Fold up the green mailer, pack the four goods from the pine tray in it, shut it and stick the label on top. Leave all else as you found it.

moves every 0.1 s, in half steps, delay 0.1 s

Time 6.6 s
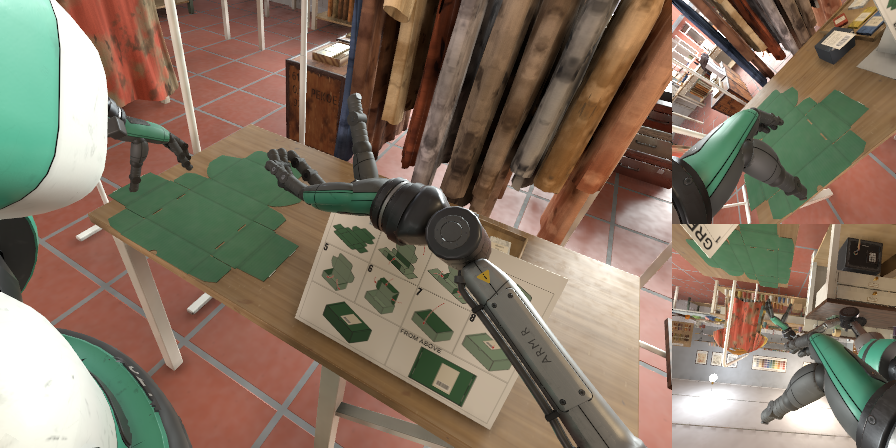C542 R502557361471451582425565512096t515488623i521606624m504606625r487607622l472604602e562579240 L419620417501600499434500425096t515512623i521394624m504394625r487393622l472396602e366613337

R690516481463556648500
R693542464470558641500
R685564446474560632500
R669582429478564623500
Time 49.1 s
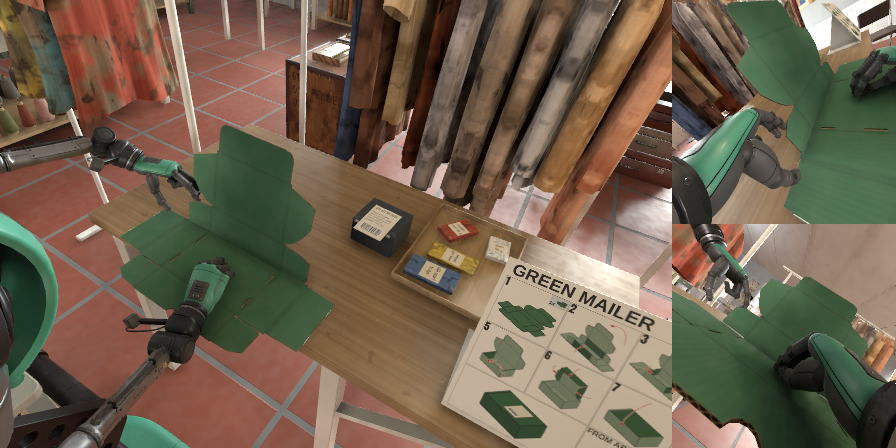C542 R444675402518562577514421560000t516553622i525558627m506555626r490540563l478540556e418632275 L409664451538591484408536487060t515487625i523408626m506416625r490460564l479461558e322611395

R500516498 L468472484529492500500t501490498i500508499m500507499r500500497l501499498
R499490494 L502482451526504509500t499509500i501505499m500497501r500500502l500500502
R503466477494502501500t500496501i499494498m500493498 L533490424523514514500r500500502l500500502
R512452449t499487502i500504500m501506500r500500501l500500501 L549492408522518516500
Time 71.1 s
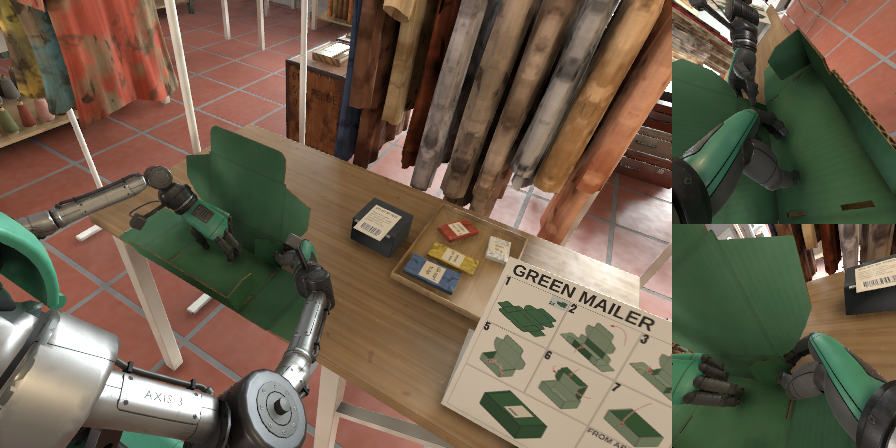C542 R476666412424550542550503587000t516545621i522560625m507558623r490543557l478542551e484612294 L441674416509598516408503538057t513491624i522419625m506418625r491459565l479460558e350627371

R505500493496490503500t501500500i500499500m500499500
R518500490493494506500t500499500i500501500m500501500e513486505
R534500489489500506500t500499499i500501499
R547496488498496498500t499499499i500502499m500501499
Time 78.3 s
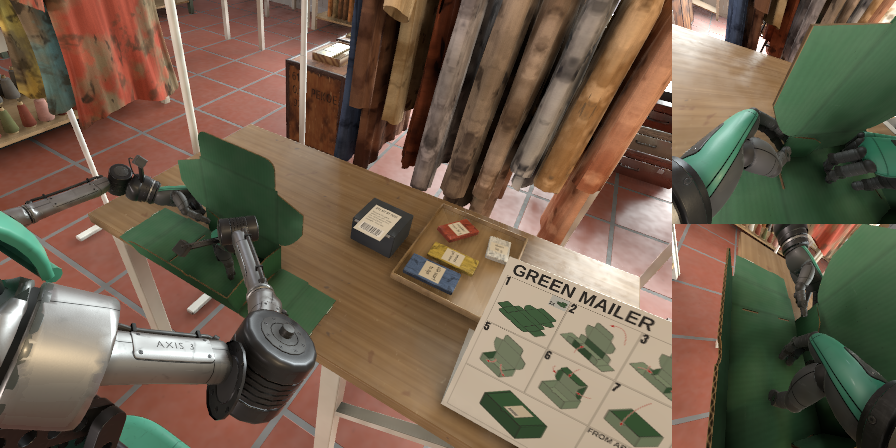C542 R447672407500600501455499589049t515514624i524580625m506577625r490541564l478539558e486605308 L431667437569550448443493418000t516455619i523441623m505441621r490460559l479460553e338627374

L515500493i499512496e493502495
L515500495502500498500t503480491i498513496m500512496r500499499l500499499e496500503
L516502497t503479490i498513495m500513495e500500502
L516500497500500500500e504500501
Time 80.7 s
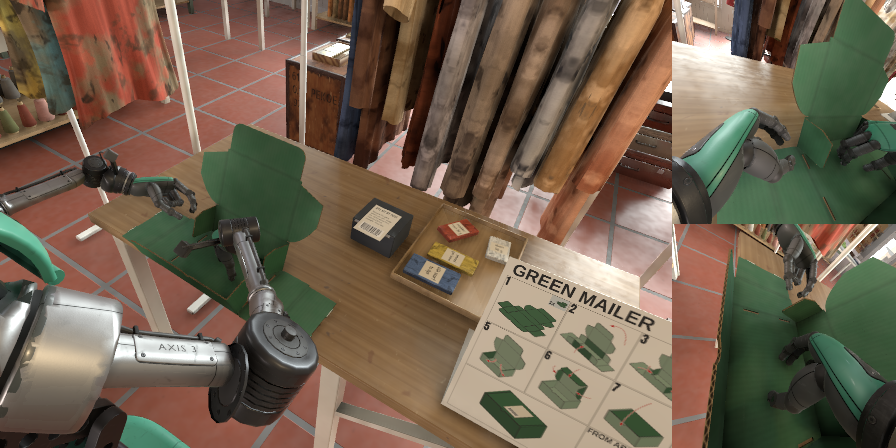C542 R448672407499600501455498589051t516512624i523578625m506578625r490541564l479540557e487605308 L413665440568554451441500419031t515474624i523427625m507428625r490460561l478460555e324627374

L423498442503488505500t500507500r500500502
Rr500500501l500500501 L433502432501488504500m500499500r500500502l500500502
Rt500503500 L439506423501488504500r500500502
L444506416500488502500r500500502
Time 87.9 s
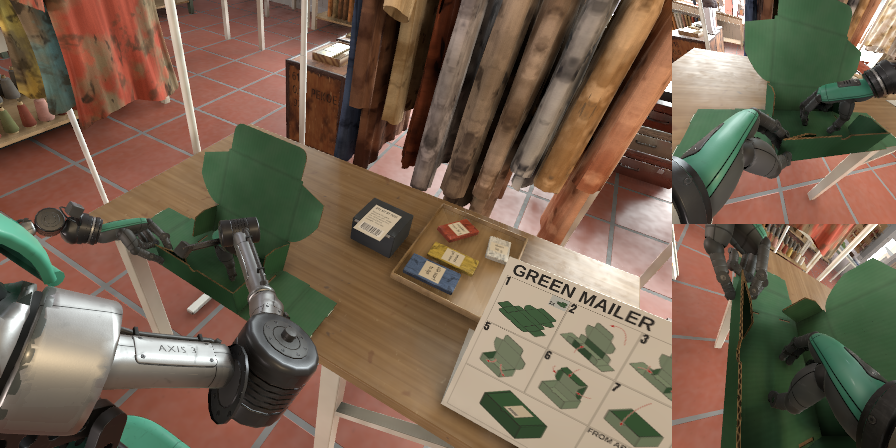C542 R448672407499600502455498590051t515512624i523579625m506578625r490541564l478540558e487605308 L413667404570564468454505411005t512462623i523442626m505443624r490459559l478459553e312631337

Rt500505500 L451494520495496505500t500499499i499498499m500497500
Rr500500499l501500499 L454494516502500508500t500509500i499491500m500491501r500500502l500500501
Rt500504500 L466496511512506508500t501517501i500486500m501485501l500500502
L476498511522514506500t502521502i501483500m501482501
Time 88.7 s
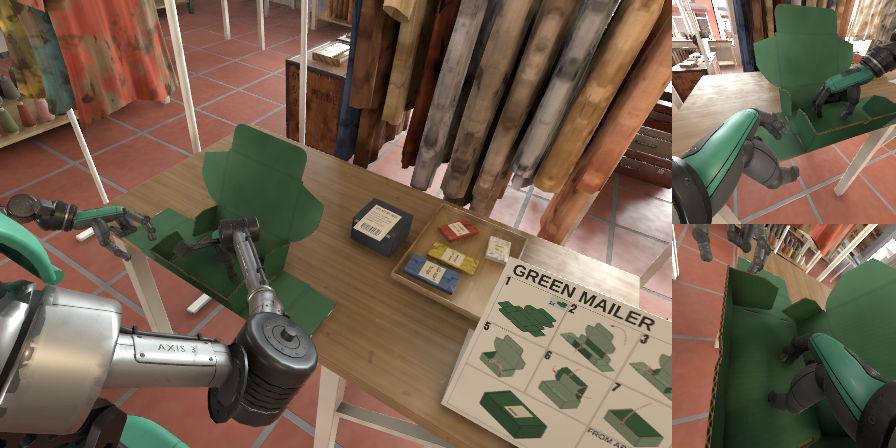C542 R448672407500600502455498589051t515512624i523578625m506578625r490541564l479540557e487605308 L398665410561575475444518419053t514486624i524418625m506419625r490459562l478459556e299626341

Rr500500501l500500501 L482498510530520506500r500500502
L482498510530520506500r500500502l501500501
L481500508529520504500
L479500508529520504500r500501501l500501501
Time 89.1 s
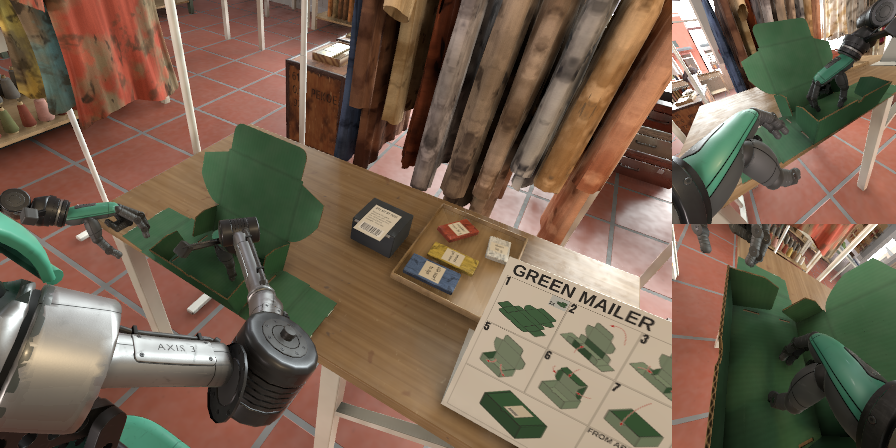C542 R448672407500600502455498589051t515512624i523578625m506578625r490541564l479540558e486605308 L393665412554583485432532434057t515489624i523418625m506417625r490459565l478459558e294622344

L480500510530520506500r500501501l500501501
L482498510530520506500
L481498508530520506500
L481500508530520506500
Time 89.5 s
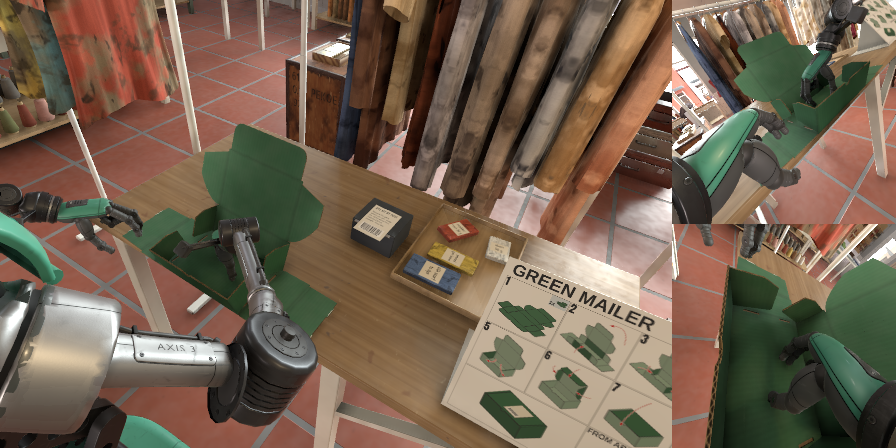C542 R448672407500600502455498589051t515512624i523578625m506578625r490541564l479540558e486605308 L388665414549587498421543457057t515489624i523418625m506417625r490460566l478461559e290619346

L481500508530520506500
L479500508528520507500
L479500508528520507500
L480500510530520506500
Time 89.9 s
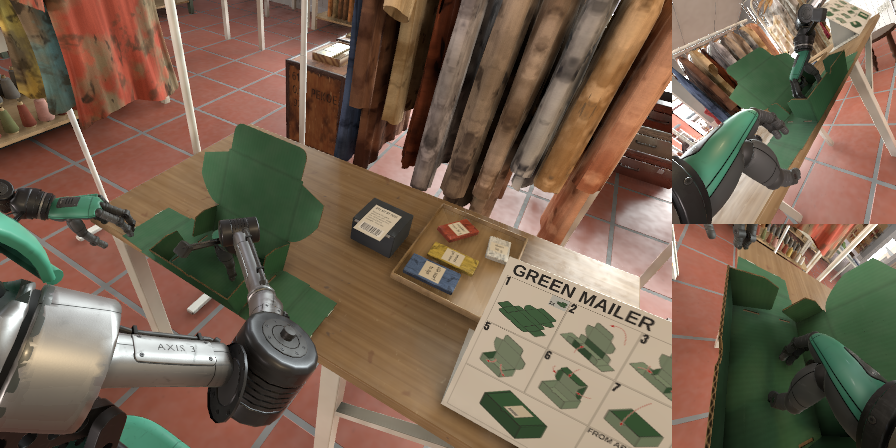C542 R448672407500600502455498589051t515512624i523578625m506578625r490541564l479540558e486605308 L383664415545589511414546480057t515489624i523418625m506417625r490460566l478461559e287617347

L481502508530520506500
L481502508530520506500
L480500510530520506500
L480500510530520506500
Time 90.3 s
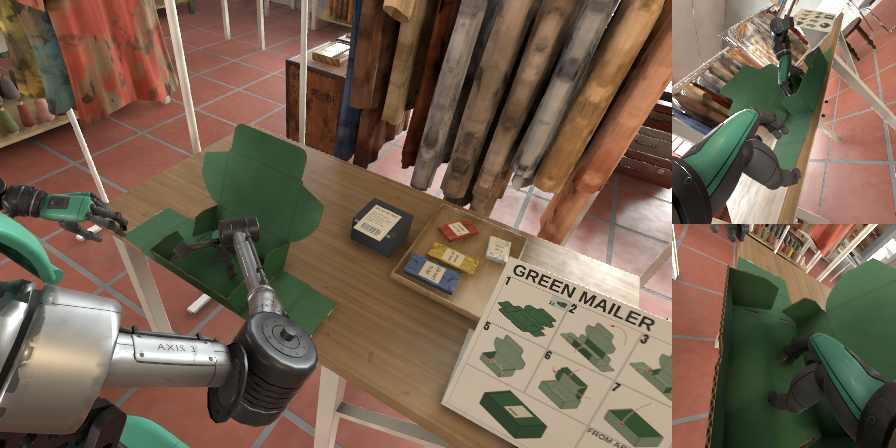C542 R448672407500600502455498589051t515512624i523578625m506578625r490541564l479540558e486605308 L378664417543587525410544504057t515489624i523418625m506417625r490460566l478461559e286616346

L479502508530518506500
L481508508530516506500
L482516510530516506500
L484528509530512508500
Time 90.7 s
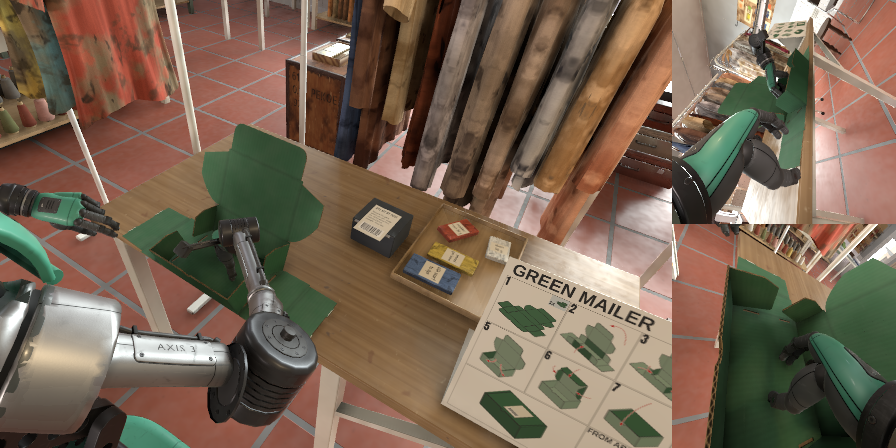C542 R448672407500600502455498589051t515512624i523578625m506578625r490541564l479540558e486605308 L374665419544581539410536526057t515489624i523418625m506417625r490460566l478461559e285615344

L485540507533506510500
L485550507535502509500
Rt500503500 L487550507533500510500
L493532506520500506500
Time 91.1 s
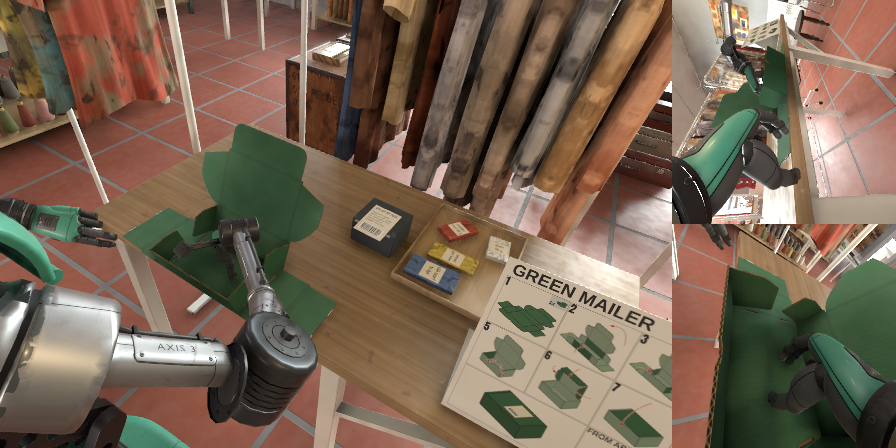C542 R448672407500600502455498589051t515512624i523578625m506578625r490541564l479540558e486605308 L370673421540572557410521537057t515489624i523418625m506417625r490460566l478461559e287617339

L499512504507500503500
hold
hold
hold
Le478482521
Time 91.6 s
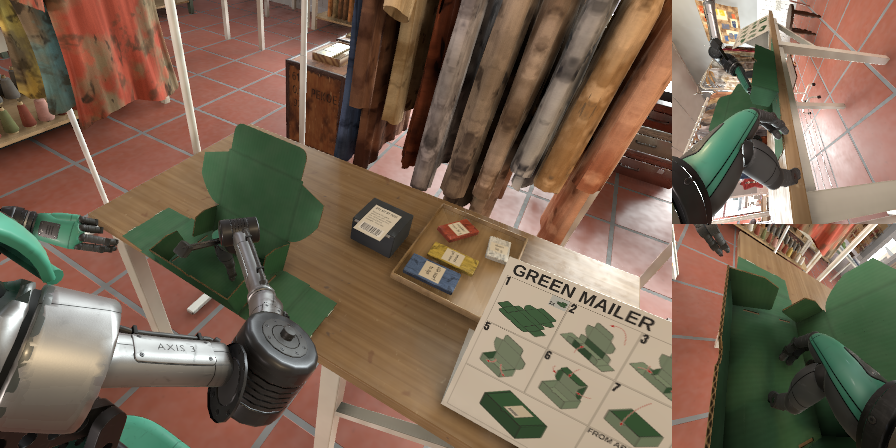C542 R448672407500600502455498589051t515512624i523578625m506578625r490541564l479540558e486605308 L369676421539569561409517538057t515489624i523418625m506417625r490460566l478461559e289618337

Le458466543
Le455458550
Le463460548
L502500502e471462547
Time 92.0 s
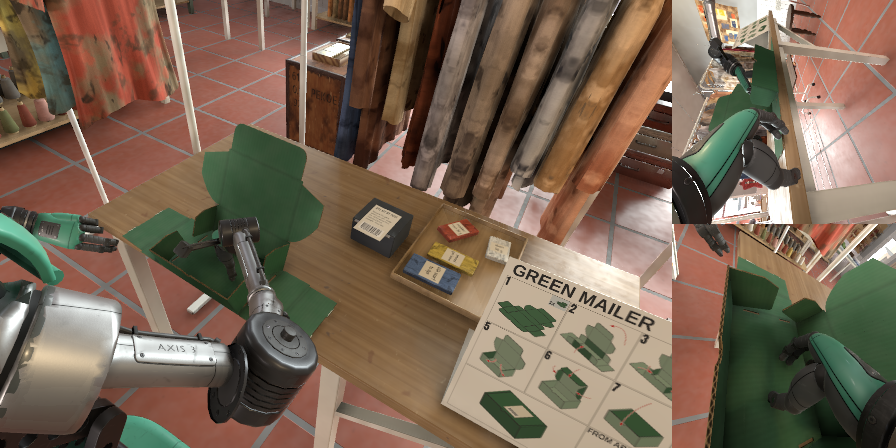C542 R448672407500600502455498590051t515512624i523578625m506578625r490541564l479540558e487605308 L369676421538569561409517538057t515489624i523418625m506417625r490460566l478461559e282612344

Le477464546
Le482468540
hold
L500502502e498494509
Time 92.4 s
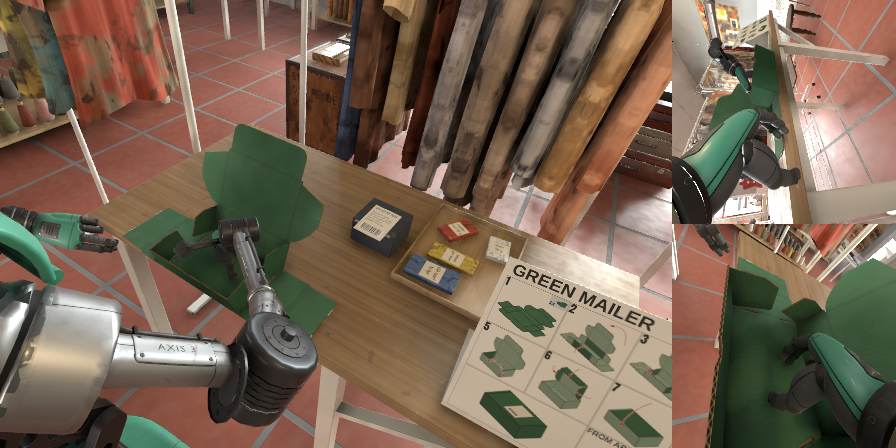C542 R448672407500600502455498589051t515512624i523578625m506578625r490541564l479540558e487605308 L369676421538569561409517538057t515489624i523418625m506417625r490460566l478461559e276604354

hold
hold
L503506504
L509524514505500497500
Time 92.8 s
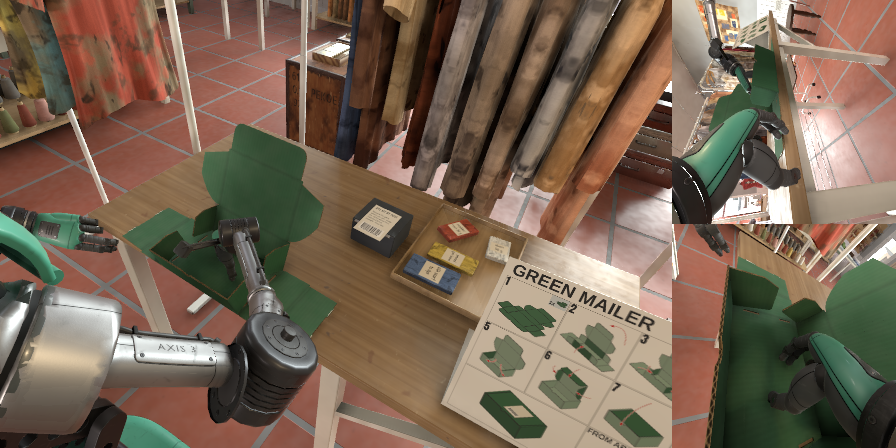C542 R448672407500600502455498589051t515512624i523578625m506578625r490541564l479540558e487605308 L369676421538569561409517538057t515489624i523418625m506417625r490460566l478461559e276603355

L516540527511500492500
L521530532511500492500
L521508532509500494500
L513478522505504495500
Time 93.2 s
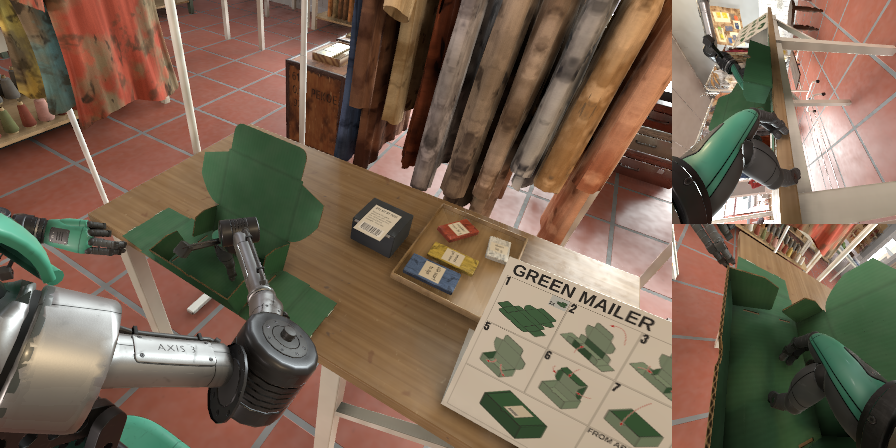C542 R448672407500600502455498590051t515512624i523578625m506578625r490541564l479540558e487605308 L372682426541564565410519539057t515489624i523418625m506417625r490460566l478461559e284613351

L508454519501506494500e488484519
L510446520495514487500m498497502e492484528
Rt500504500 L511454516490522482500m498498501
L515458513490526480500
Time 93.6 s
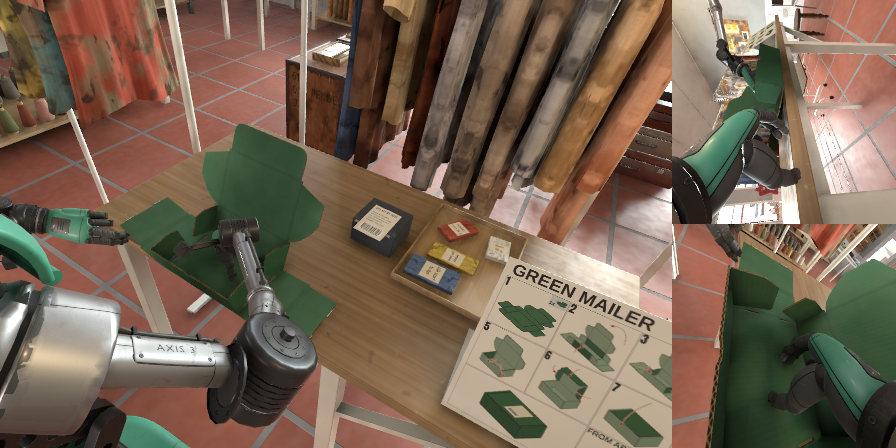C542 R448672407500600502456498590051t515512624i523578625m506578625r490541564l479540558e486605308 L374674428550560562414524546057t515489624i523418625m507417625r490460566l478461559e284612354

Rr500500499l500500499 L518462509488528480500
L522466508485528479500
Rt500505500i501501500 L526470505485526479500m498500500
Rr500500499 L529472502484526481500
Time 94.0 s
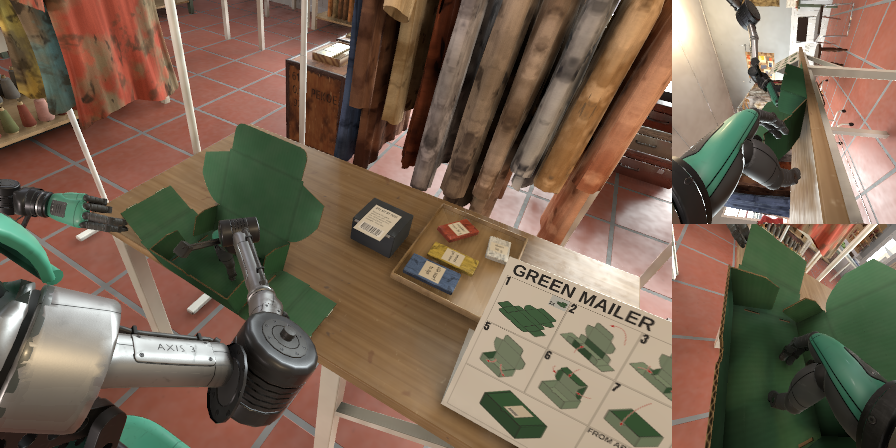C542 R448672407500600502456498590051t515513624i523579625m506578625r490541564l479540558e486605308 L379666429571555545431541559058t515489624i523418625m507416626r490460566l478461559e288614361

Rl500500499 L533472501482526481500m498501500e547522531
Rt500506500m500499500 L535476499478524482500e551524530
Rt500507500i501500500r500500498l500500499 L536482495474522485500
Rl500501498 L537484492473520487500m500499500
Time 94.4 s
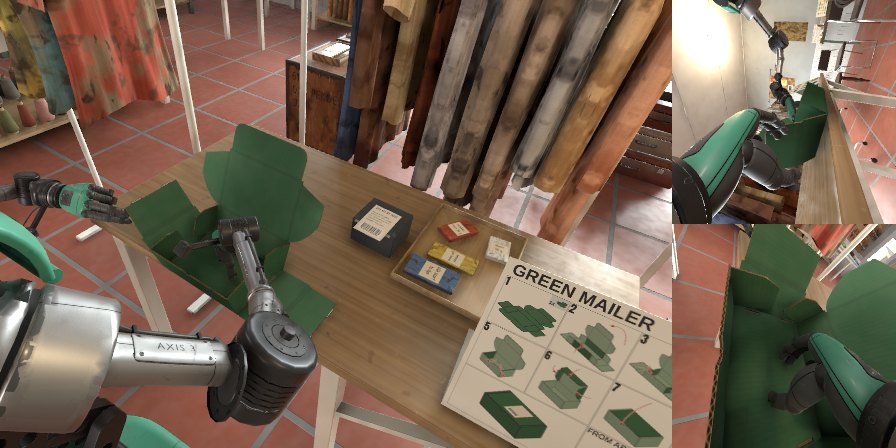C542 R448672407500600502455499590051t515512624i523579625m506578625r490541563l479540557e486605308 L385660428584548526448556565057t515489624i523418625m505417625r490460566l478461559e297619368

Rr499501498 L540484494471518490500m501499500
Rt500508500i501499501m500498500r499501498 L540488494468516494500
Rl501500499 L540490494467512499500
Rt500509500r500501498l501500499 L540490494466504503500
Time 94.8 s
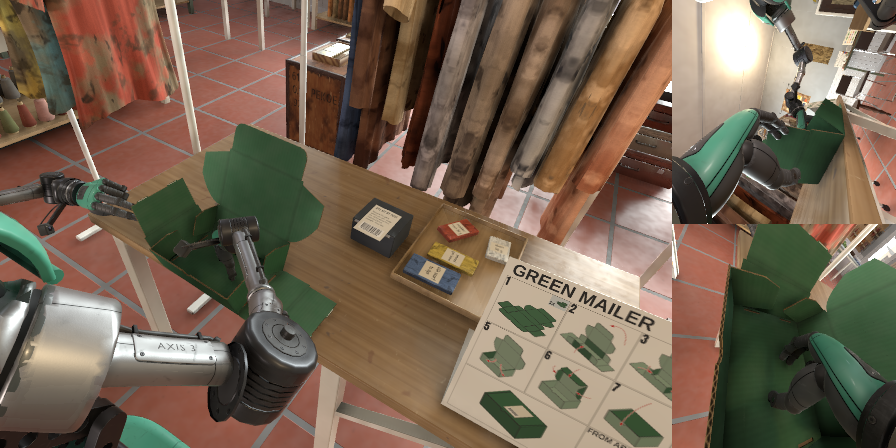C542 R448673407500600501455499590051t515513624i523579625m506578625r490541561l478540555e486605308 L393656425591542504464573558057t515489624i523418625m505418625r490460566l478461559e307621375

Rt500508500 L540492496465500507500
Rt500506500i501500500m500501500 L537494501466498511500
Rt500505500i501500500r500500501l500500501 L536494505468496515500
Rt500504500i501501500r500499502 L530494508471494516500i500498500e498494509
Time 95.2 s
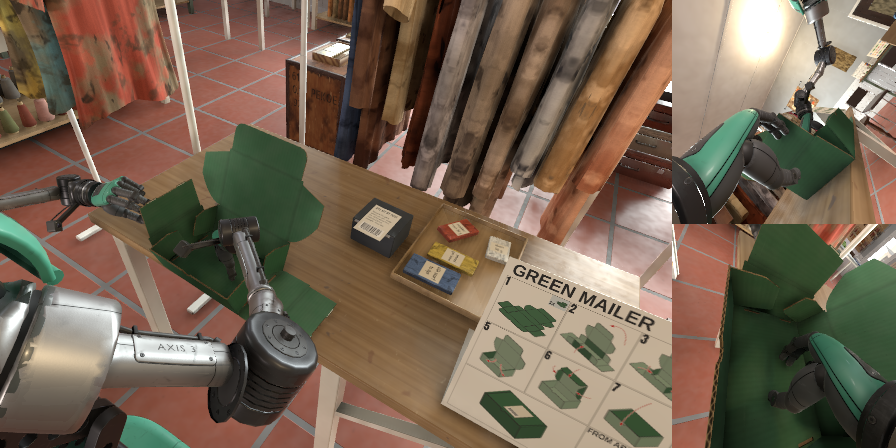C542 R448672407500600501456499590050t515513624i523579625m506577625r490542559l479541554e487605308 L402654423589544488462586536057t515489624i523418625m506417625r490460566l478461559e312622376

Rm500501500r500499503l500499502 L527496511473494518500t500502500i500496500m500498500
L521500512479494515500t500508500i501489500m500492500
Rr500500502l501499502 L514504509484496511500t500509500i501486500m500491500
L504506507491498506500i500488499
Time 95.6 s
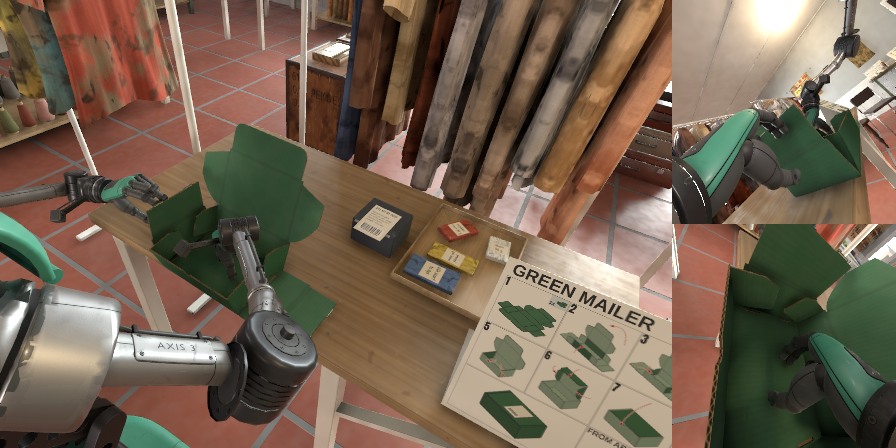C542 R448672407500600501455499590050t515513624i523579625m506577624r490541562l478540556e486605308 L408653425584551481451586517063t515492624i524414625m506414626r490460566l478461559e313621378

Rt500505500i501500501 L497510507496498503500i500492499
Rm500500501r500500499l500501499 L495512505i500496499
Rt500506500 L495512503i500499500
Li500502500
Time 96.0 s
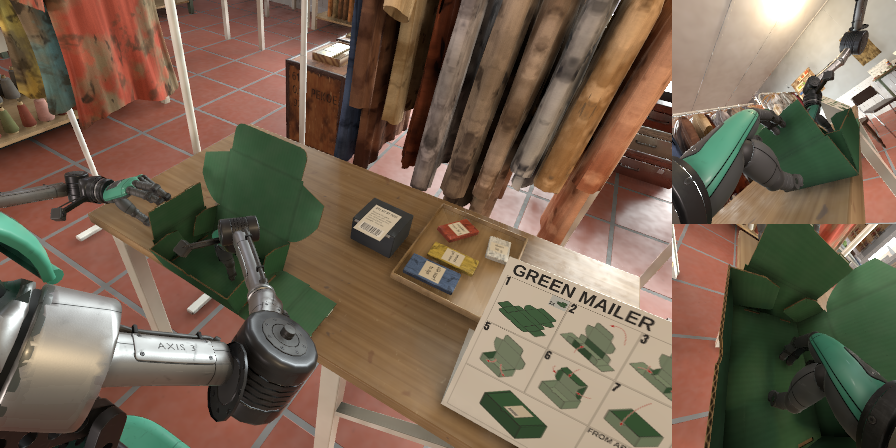C542 R448672407500600501455499590050t515513624i523579625m506578625r490541563l479539557e486605308 L408654425583553480449585512078t515498624i524402625m506408625r490460566l478461559e313621379

Rt500505500r500500499 Li500503501
Ri501501500 Li500504501
Rt500504500m500501500r500500501 Li500504501
Ri501502500l500499501 Li500504500
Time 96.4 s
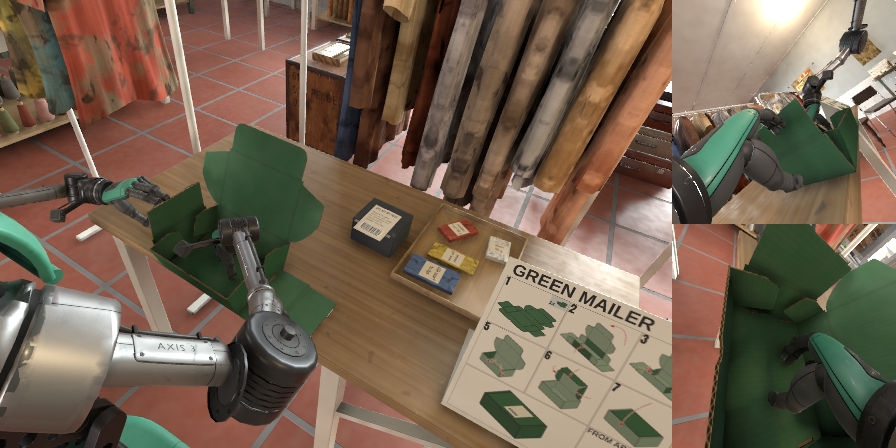C542 R448672407500600501455499590050t515513624i523579625m506577625r490541561l478540556e486605308 L407655425583553480449585512078t515499624i524404625m506408625r490460566l478461559e313621378

Lt500502500i499500500m500499500r500500501
Rr500500501 Lt500506500i499495500m500496500r500502512l501502506
Rt500503500 Lt500510500i498490500m499491500r498488541l501500526
Lt500511499m498488500r497454553l497477546
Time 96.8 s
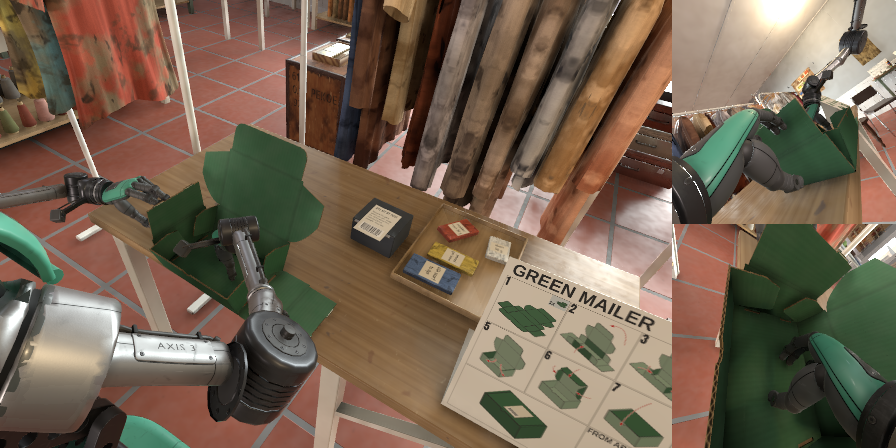C542 R448672407500600501455499590050t515513624i523579625m506578625r490541563l478539557e486605308 L407656425583553480449585512080t515501624i523405626m506406625r490461569l479461561e313621378

Li499495499m498490500r497436539l492441538
Li499496499r499448513l492438515
Li500496499r501477500l496464497
Li500495498r501491498l500486494
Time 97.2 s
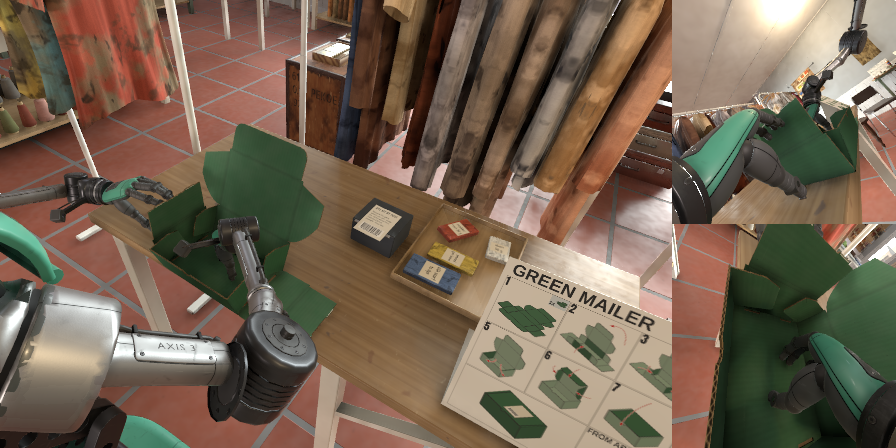C542 R448672407500600501455499589050t515513624i523579625m506578625r490541563l478539557e486605308 L407656425583553480449585512096t515512623i521398625m504394626r487402623l472410609e313621378

Rt500505500i501500500 Lt500498501i500502501m500503500r500500499l501504502
Rt500507500m500499500r500500499l501501499 L506500501t500492502i500509501m500509500r500507499l501510504
Rt500508500i501499501r500500498l501501498 L512498498t500489501i500512500m500512499r500511500
Rr500500497 L513498495t500487501i500511500m500511500r500512500
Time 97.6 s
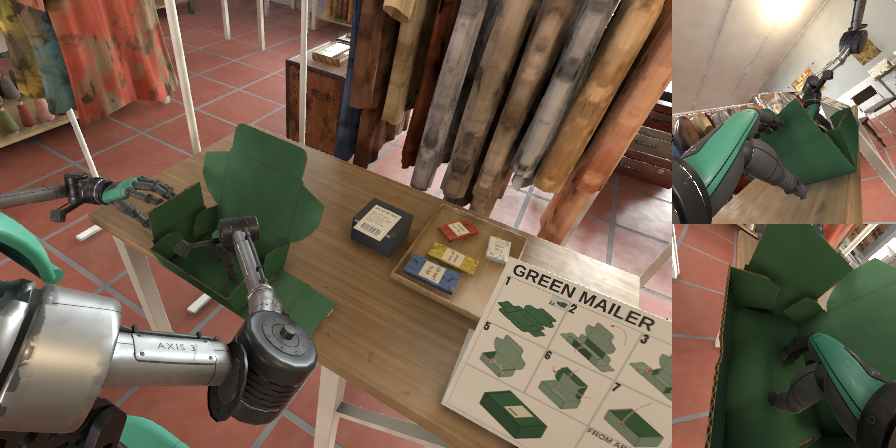C542 R448673407500600501455499590050t515513624i523579624m506578624r490541563l478539557e486605308 L407655425583553480449585512096t515510624i521399626m504397626r488398622l472406607e313621378

Rl500500498 L513498493i500510500m500512500r500512500l500501500
Rt501507500r500501498 L513500495i500505500m500505500r500505500
Rt500506500i501500500r500501499 L513500495t500497498i500504500m500505500r500504500
Rt500504500i501501500m501501500r500500501l500500501 L511498496t500502500m500502500
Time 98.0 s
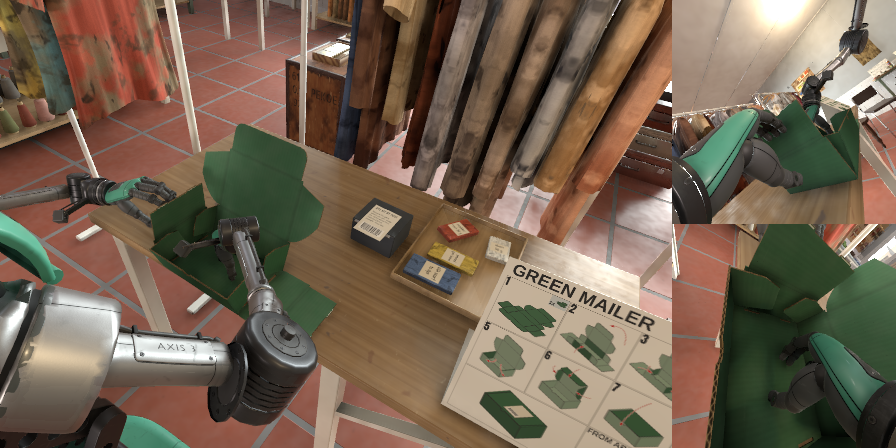C542 R448672407500600501455499590050t515513624i523579625m506577625r490541560l479540554e486605308 L410655424583553480449585512070t515496626i521412626m504411625r488412622l474414610e313622378

L511498496t501488500i500508500m500507500l499497499
Rt500503500r500499502l500500502 L513498495500500502500t501474498i500515499m500509499
Rm500501501r500500502 L515500495501502504500t502471497i500514499m500508499r500499500l499496499
Rt500504500 L517502494501504506500t499508499i501492500m500496500r499500500l499497499
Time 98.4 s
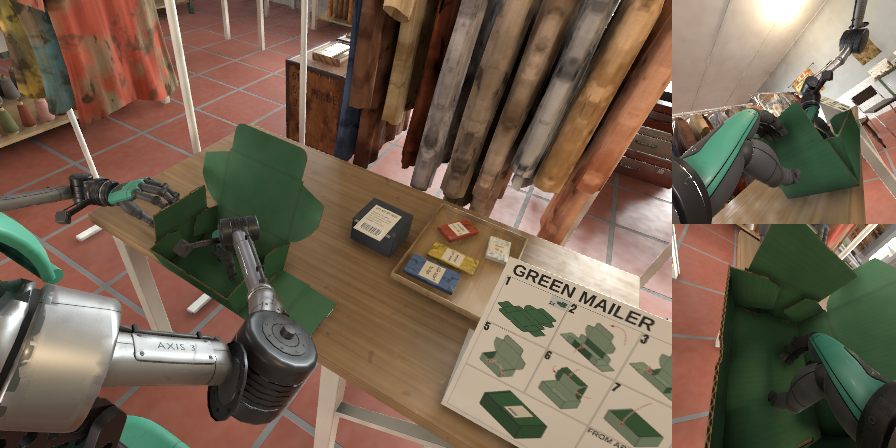C542 R448672407500600501455499590050t515513624i523579625m507577624r490541561l478540555e486605308 L412654422582553480448585512049t516484625i520422625m504418625r488414622l474416611e314622377

Rt500505500i501500501m500500501 L519502494500506510500t499519501i501483501m500493501r500499500
L521504494501508514500i501481500l499498499
Rr500500499 L525504495501510514500i501487499l500498499
Ri501501500m500501500 L527506492499510516500l500498499
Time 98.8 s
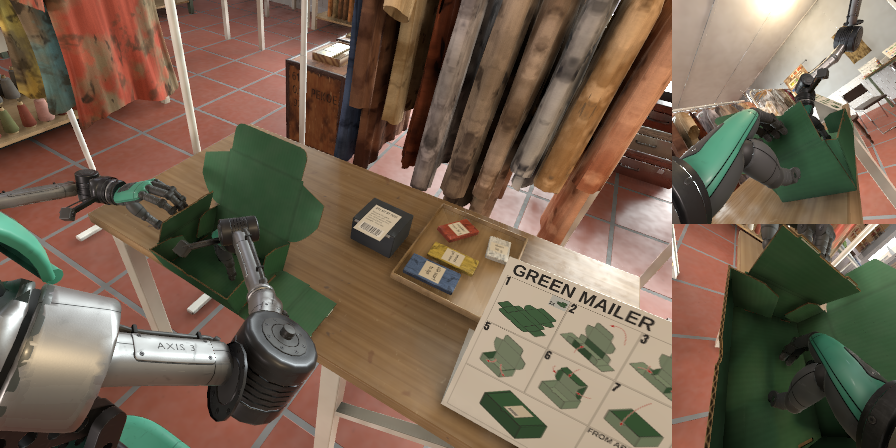C542 R448672407500600501455499589050t515513624i523579625m507577625r490541562l478540556e486605308 L415654420578558477444582515058t515488625i521416626m504415625r487414622l473416611e315621379

Rt500504500 L525506493499510516500
Ri501502500r500500501 Li500499500
Rl501500501 Li500501500
Rt500505500 L502502502500500502500i500502501
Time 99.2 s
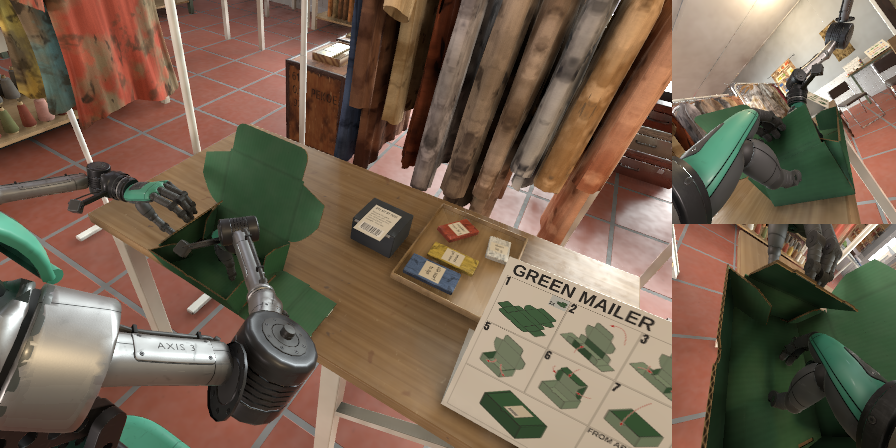C542 R448672407500600501455499590050t515513624i523579625m507577625r490541562l478540556e486605308 L420655418570566472437575519066t515492625i521408625m504414626r488413622l474418611e317619383

Ri501500501 Li500503501
Rt501506500r500500499l500500499 Li500504501
R501522494t500505500 Li500505500
R499500494498504498500t500501501i501504501m500504501r499500500l500499500 Li500506500
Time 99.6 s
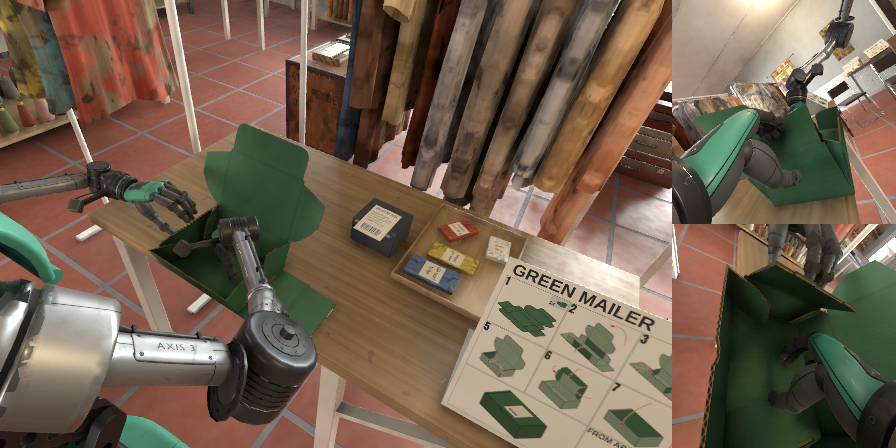C542 R448672407500600501455499590050t515513624i523579625m507577625r490541563l479540557e486605308 L420655418570566472437575519066t515492625i521408625m504414626r488413622l474418611e317619383

R499472494498510498500t500492501i501510501m500511501r499500502l500500502 Li500507500
R505442495500520500500t500485500i501513500m500515500r500500502l500500502 Li500506500
R513424493500530500500t500487500i500511500m500512500r500500502l500500502 Li500506500
R516426489500534502500i500506499r500500502
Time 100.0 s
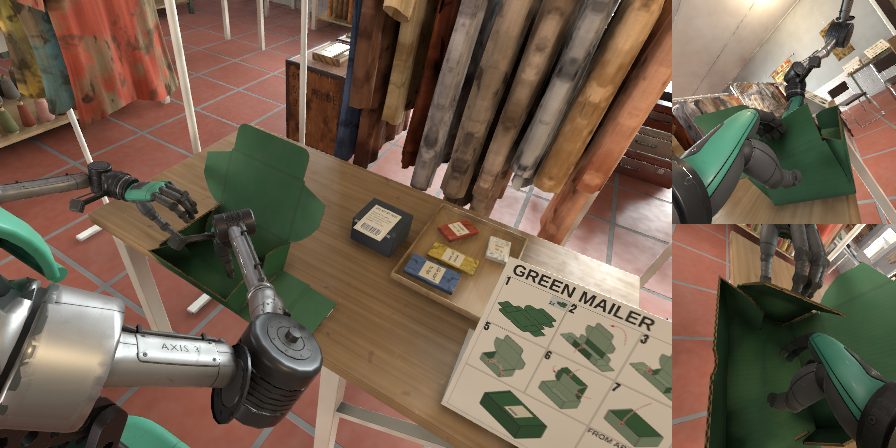C542 R448666406500600500463500593066t515507625i524589626m507588626r490541564l478540558e488604306 L420655419569566472437575519064t515492625i521413625m504414626r488413622l474418611e317619383

R516434489501534506500
R518450490500530512500r500499501l501500501
R520464490500526518500r500499501
R520478488501524526500 Li499500501
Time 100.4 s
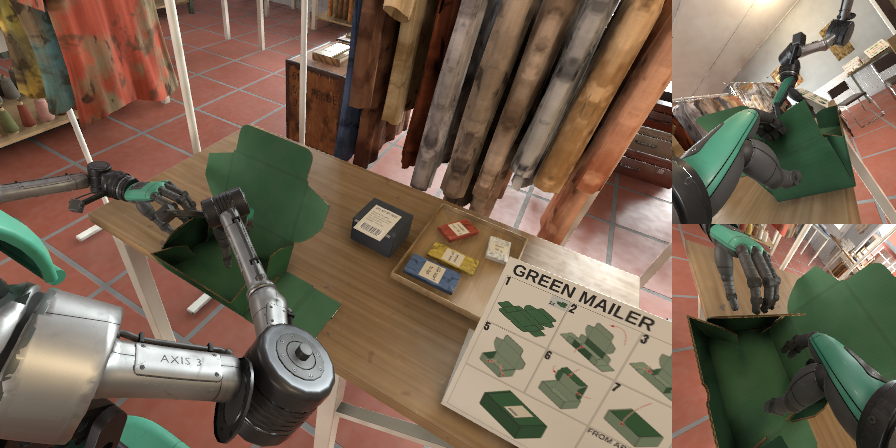C542 R452652403495600501487498599080t515499625i524594625m507594626r490541565l479539559e491601300 L420655419569566472436575519062t515492625i521417625m504414626r488413622l474418611e317619383

R520488488502520530500 Li500498501
R522494487503518532500 Li500497500
R524494487504520532500 L500500500
R521494485504520532500
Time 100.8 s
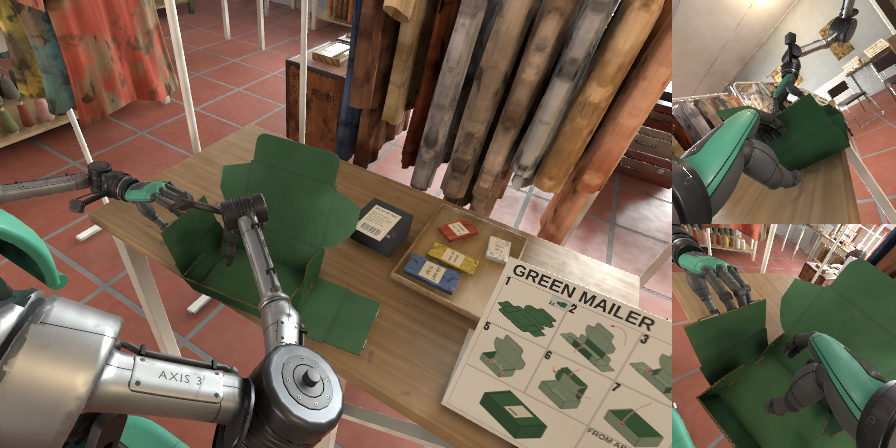C542 R455648401474596505504496600080t515499625i524595625m507594626r490540566l479539560e493600293 L420656419569566472436575519063t515492625i521415626m504414626r488413622l474418611e317619383

R520494486505518534500
R522494487503518534500
R522494487503520532500
R520496488506520531500
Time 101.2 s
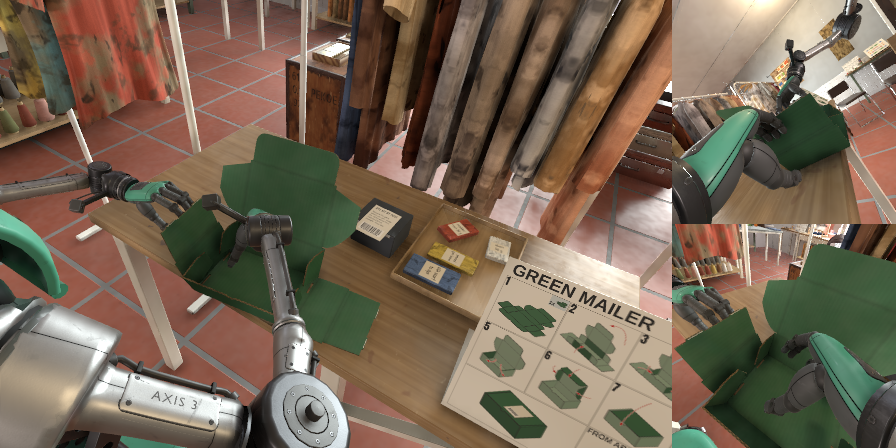C542 R459647398452587513519496598080t515499625i524595625m507594626r490540566l479539560e494598285 L420656419569566472436575519063t515492625i521414625m504414626r488413622l474418611e317619383

R518498488508518531500
R516502491512514530500
R515504495516510529500
R516508497520508529500
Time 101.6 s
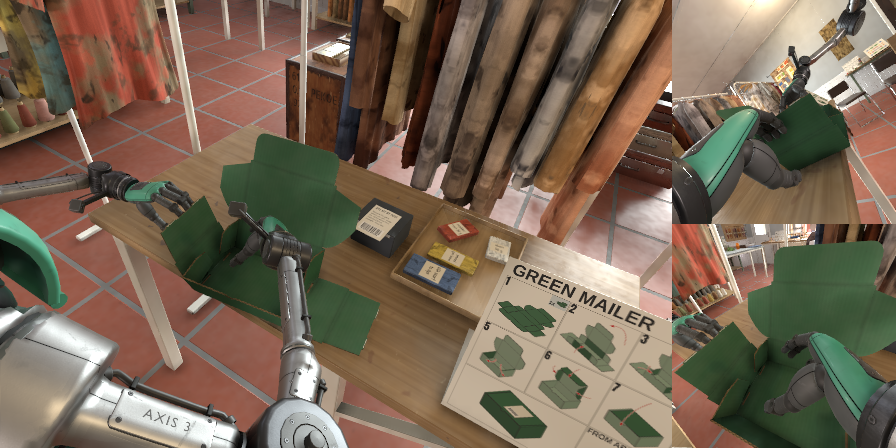C542 R463645397436572525533497594080t515499625i524595625m507594626r490540566l479539560e494598278 L420656419569566472436575519063t515492625i521414625m504414626r488413622l474418611e317619383

R512508500524508528500
R512508500526510527500
R512508500526510527500
R510510500526508527500
